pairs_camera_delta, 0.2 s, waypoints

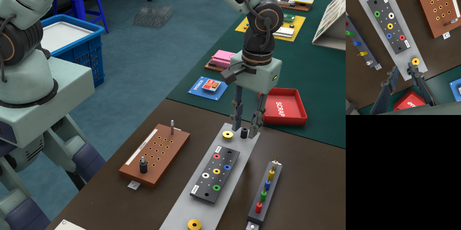R 176 26 873, -1 80 60, -78 -38 49, 33. Camera 613, 0 -80 -60

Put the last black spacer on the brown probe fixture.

position x=+1 y=-2 z=+3 rotation rx=-0.1 ry=+7.5 rz=+5.6
